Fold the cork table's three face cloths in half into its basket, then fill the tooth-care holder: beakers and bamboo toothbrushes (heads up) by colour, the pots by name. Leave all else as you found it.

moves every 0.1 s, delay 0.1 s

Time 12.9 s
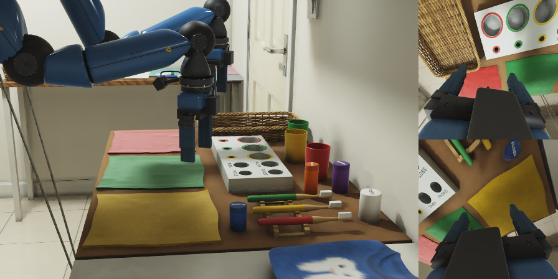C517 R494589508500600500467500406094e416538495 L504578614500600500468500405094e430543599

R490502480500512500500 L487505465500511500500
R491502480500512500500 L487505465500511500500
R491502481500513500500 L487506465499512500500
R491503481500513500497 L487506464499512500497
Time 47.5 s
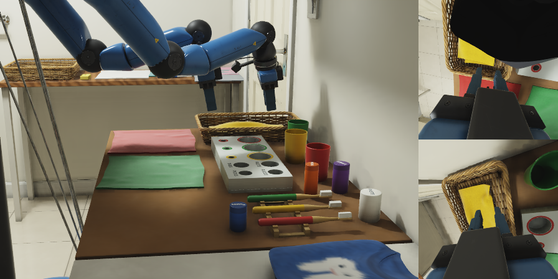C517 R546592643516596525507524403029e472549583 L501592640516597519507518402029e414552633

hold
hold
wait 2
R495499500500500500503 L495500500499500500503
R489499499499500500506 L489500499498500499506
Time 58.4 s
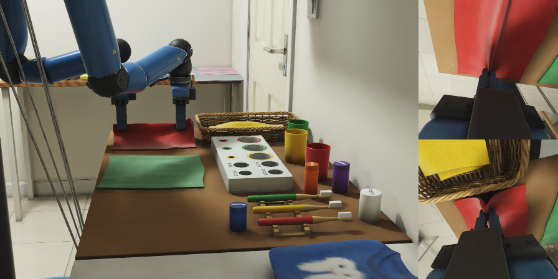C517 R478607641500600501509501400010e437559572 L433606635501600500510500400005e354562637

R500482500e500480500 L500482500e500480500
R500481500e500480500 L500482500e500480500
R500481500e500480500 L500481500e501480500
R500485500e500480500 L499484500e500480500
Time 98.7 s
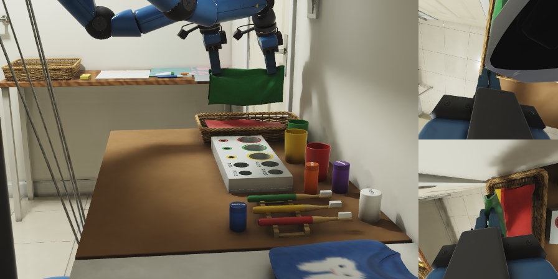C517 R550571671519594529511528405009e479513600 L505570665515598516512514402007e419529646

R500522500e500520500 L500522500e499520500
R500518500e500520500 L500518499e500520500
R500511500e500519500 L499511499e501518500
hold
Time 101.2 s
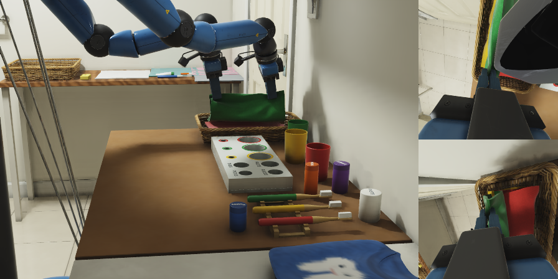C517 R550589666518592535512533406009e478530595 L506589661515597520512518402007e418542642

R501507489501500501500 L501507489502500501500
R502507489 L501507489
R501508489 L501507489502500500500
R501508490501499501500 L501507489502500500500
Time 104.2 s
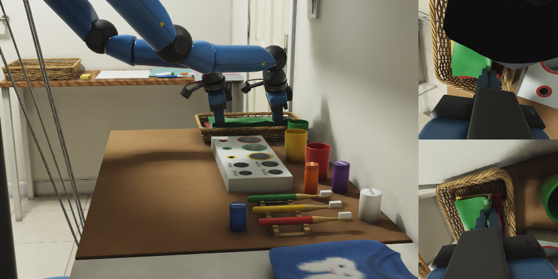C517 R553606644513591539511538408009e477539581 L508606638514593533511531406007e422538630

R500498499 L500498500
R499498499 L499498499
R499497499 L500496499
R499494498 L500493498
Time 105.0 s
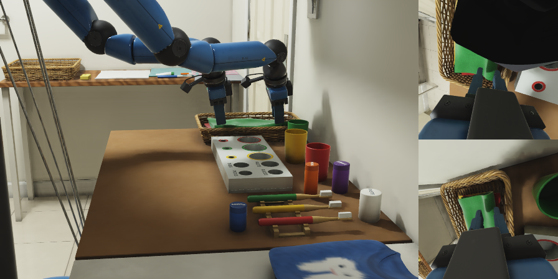C517 R553601643513591539511538408026e476540580 L508601637514594533511531406026e421539629

R494482496497501500505 L494482498498501500505
R491482496495503499500 L491482500496503500500
R488482495493504500508 L487482501494504500508
R487483495493504500500 L486483501493504499500
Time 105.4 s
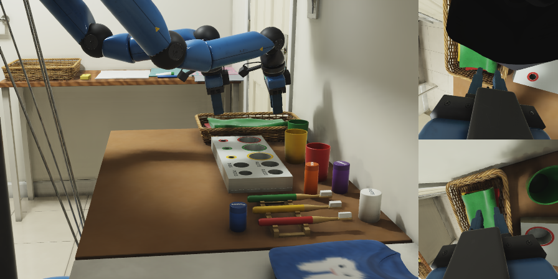C517 R550592640515593533509532406026e472543580 L505592636515595528509527404032e416543631

R489485496493504499510 L488486501494503500500
R491490496494503500500 L491490501496503500500
R494493497496502500500 L494493501497502500500
L497497500
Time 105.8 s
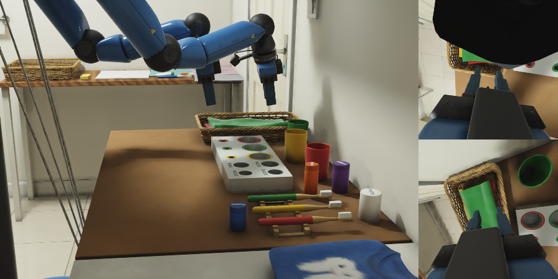C517 R545587638516596524504524403036e470544581 L500587636517597520504519402034e413546633

R499499500 L499498500499500500503
L500499500500500500500
hold
L500500500
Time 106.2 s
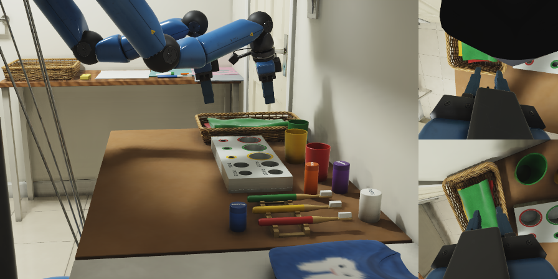C517 R545586638517596523503523403036e470544581 L500586636517597518503517402034e412546633

L500500500500500500503
hold
hold
R502500497499499500503 L498499501500501499500
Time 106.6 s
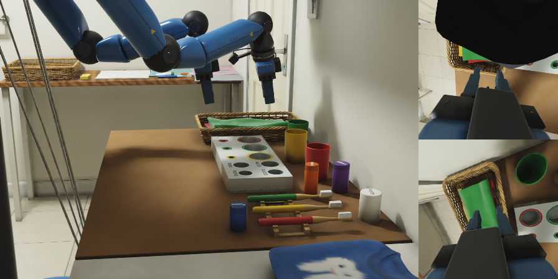C517 R545586638517596523503523403036e470544581 L500586636517597518503518402037e412546633

R504500493499498500509 L496498501499503499507
R507500488498496499500 L494498502498506498500
R510500484497495499520 L492497502497508496516
R513501481496493499500 L488496501497510495500
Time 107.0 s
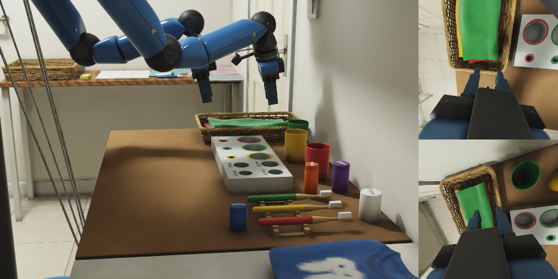C517 R547586634517596521508520402040e471544580 L498585637521597515497516401039e409548634

R515502479495492498521 L484496500496512494515
R516502478495491498500 L481496499496513493500
R516502480495491498509 L480496498496513493509
R516504482495492498500 L478498496496513494500
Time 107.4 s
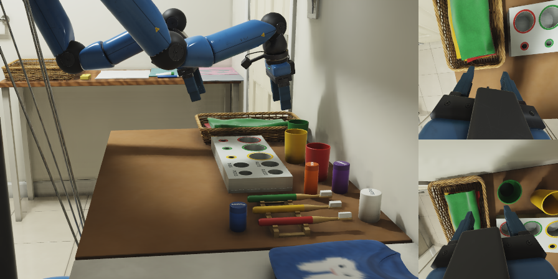C517 R555587624516597516522512403078e475542578 L490583637533594503478510403071e395555637

R515505484495492498500 L478499495496513494508
R513505487495494498500 L478499493495513495500
R511507489496496498500 L478499492494513495508
R511509491497496498500 L478499490494513495500
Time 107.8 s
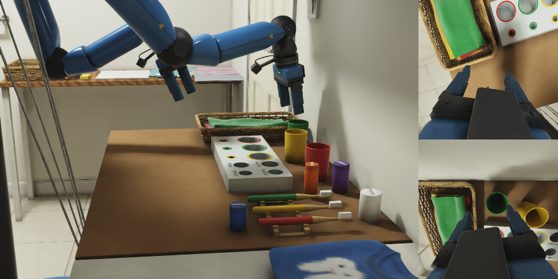C517 R560590619517598511531505405078e478540577 L481583634540591490462507408085e385559638

R511510492498496499500 L478499489494513496507
R508511494498497499500 L479499489494514496500
R506513496497497499500 L480499490495513496500
R504518498 L480499490495512496500
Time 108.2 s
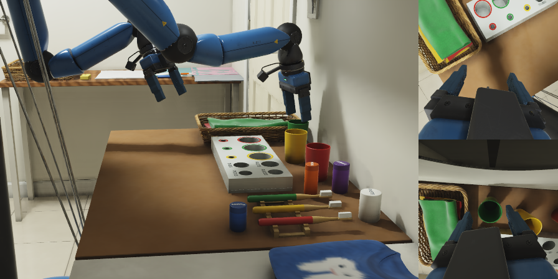C517 R564595615519598508536501407078e481538577 L471582630542587474444502417094e374561639

R502523500 L480499491495511497500
R500524500 L484500493497509498500
R500520500 L490500494498507498500
R500514500 L495500496498505499500
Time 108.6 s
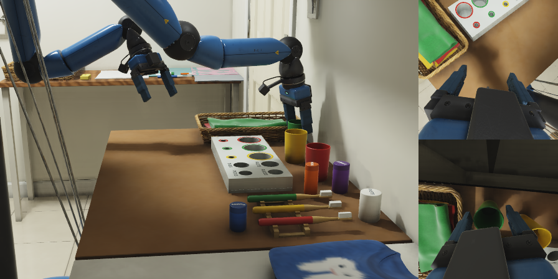C517 R565605615519598507537500407078e483536578 L463582626541583462431501427094e365562638

R500509500 L497500498498503500500
hold
hold
hold
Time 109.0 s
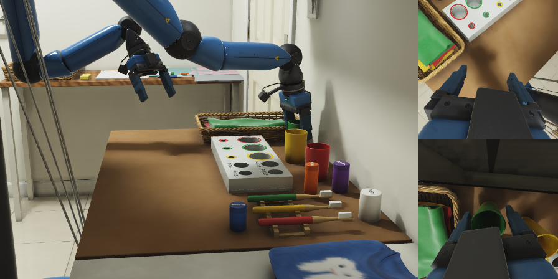C517 R565608615519598508537500407078e483536578 L463582625540582459429500429094e365562638

R500500500
hold
hold
R500499500500500500495
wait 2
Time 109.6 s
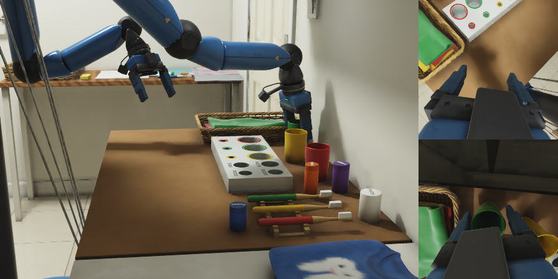C517 R565608615519598508537500407078e483535578 L463582625540582459429499429094e365562638

hold
R500500500500500500495
hold
R500500500500500500495
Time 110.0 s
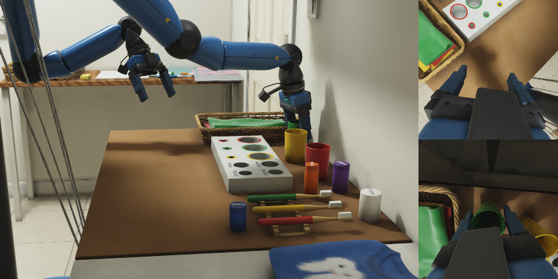C517 R565608615519598508537500407068e483535578 L463582625540582459429499429094e365562638

hold
R500499500500500500495
hold
R500500500500500500495
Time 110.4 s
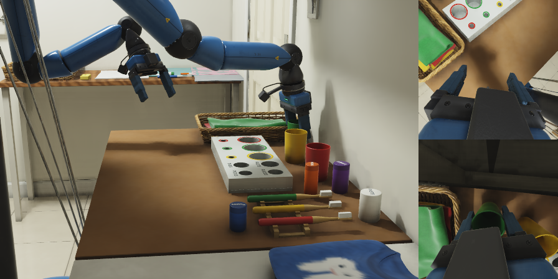C517 R565608615519598508537500407060e483535578 L463582625540582459429499429094e365562638

hold
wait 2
R499496500
R499492500
R498488499500500499500
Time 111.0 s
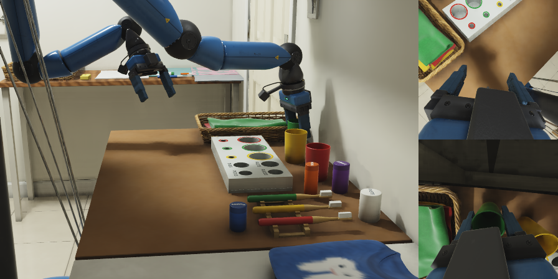C517 R565607615519598508537500407060e483536578 L463582625540582459429499429094e365562638

R497484499
R493481498
R488480496
R484484492
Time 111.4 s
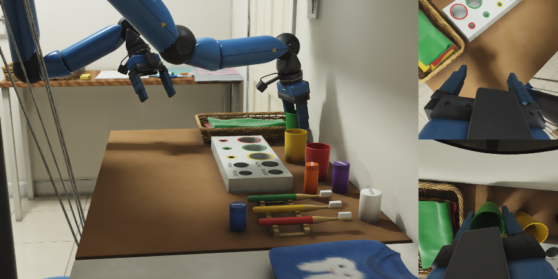C517 R563599615520598508537500407060e480539577 L463582625540582459429499429094e365562638

R481487490
R480491488
R479495487
R480498486
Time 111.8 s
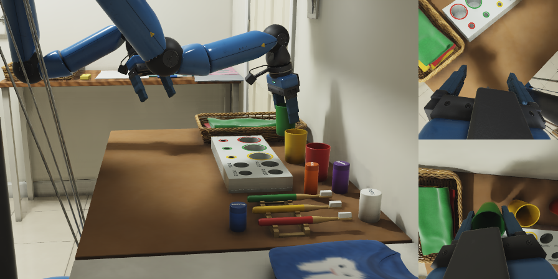C517 R555594610520598508537500407060e472545573 L463582625540582459429499429094e365562638

R481499484
R481499483
R481499483
R481499483
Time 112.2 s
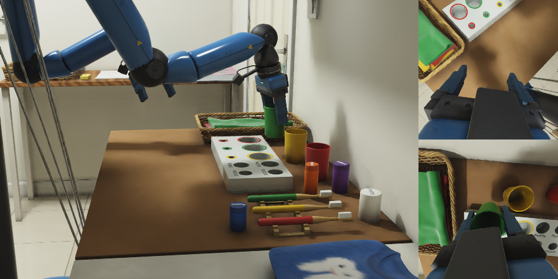C517 R546594603520598508537500407060e464551568 L463582625540582459429499429094e365562638

R482500483
R481501484
R481503485
R484505487
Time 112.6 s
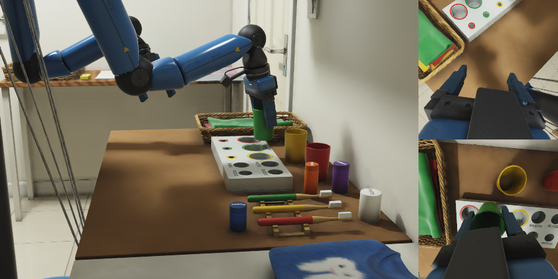C517 R538594596520598508537500407060e455556563 L463582625540582459429499429094e365562638

R487506489
R490505492
R494504495
R497502498
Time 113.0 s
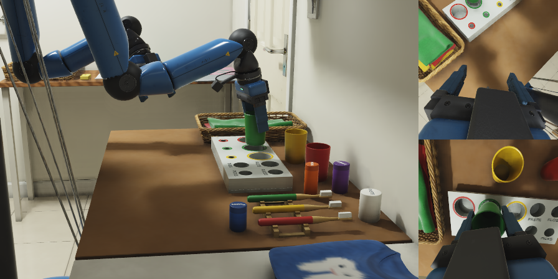C517 R533596591520598508537500407060e449558560 L463582625540582459429499429094e365562638

hold
hold
R500500500
R500502499
R500503499
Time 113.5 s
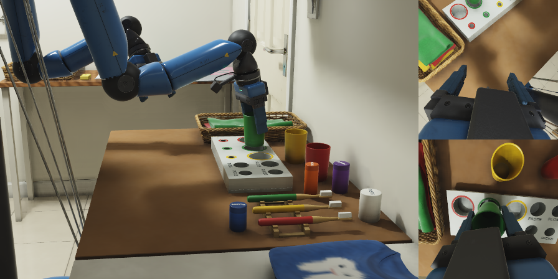C517 R532597591520598508537500407060e448558559 L463582625540582459429499429094e365562638

R500504500
R500505500
R500505500
R500505500
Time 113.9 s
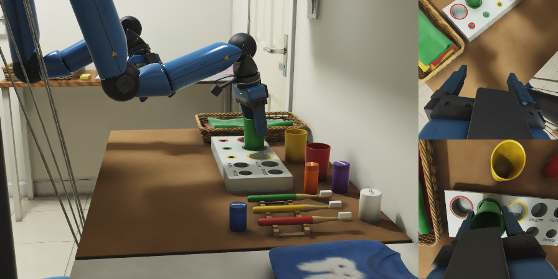C517 R532599591519598508537500407060e448559559 L463582625540582459429499429094e365562638

R500505500
R500504500
R500504500
R500505500
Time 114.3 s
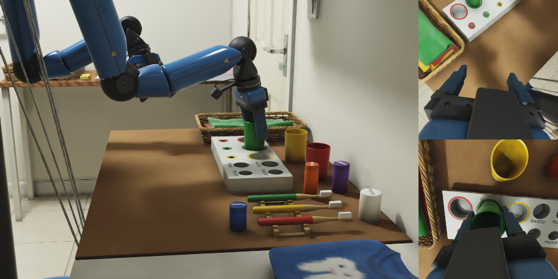C517 R532602591519598508537500407060e447559559 L463582625540582459429499429094e365562638

R499505500
R499505500
R500505500
R500505500
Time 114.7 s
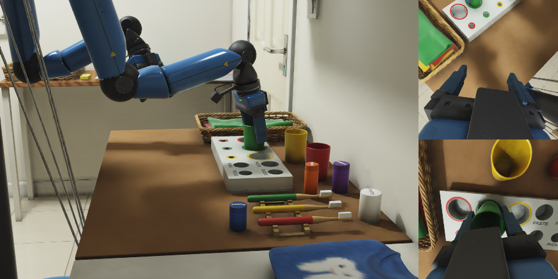C517 R532604591519598508537500407060e447559559 L463582625540582459429499429094e365562638

R500504500
R499504500
R500505500
R500505500
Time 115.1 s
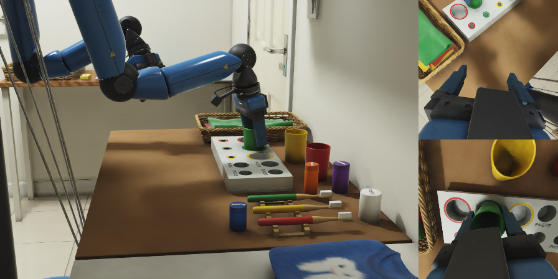C517 R532606591520598508537500407060e447559559 L463582625540582459429499429094e365562638

hold
R500500500
hold
hold
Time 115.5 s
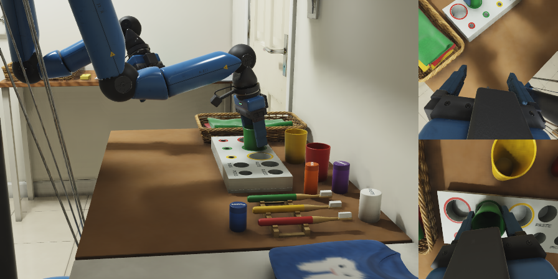C517 R532606591520598508537500407060e447559559 L463582625540582459429499429094e365562638

hold
hold
hold
R500500500500500500516
hold
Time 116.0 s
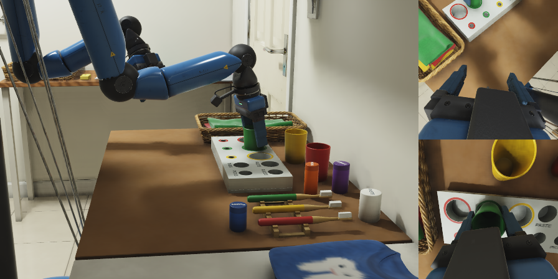C517 R532606591520598508537500407060e447559559 L463582625540582459429499429094e365562638

hold
R499500499
hold
hold
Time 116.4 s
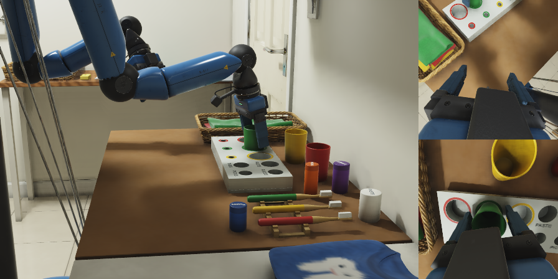C517 R532606591519598508537500407076e447559559 L463582625540582459429499429094e365562638

hold
R501496501
R500491501
R500485500
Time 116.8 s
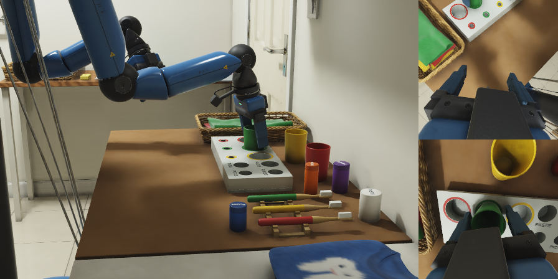C517 R532605591519598508537500407076e447559559 L463582625540582459429499429094e365562638

R500480500
R503475500
R506474500
R515480498500499500500
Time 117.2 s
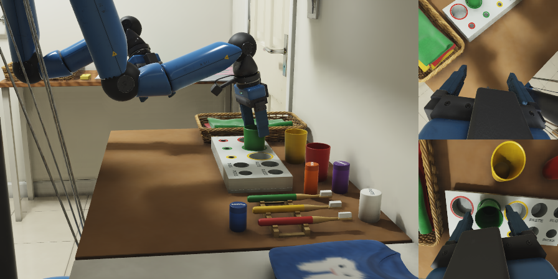C517 R533597591520598508537500407076e448558560 L463582625540582459429499429094e365562638

R524489497500498500503
R529495497500498500500
R530497496500498500500
R530500496500498500500
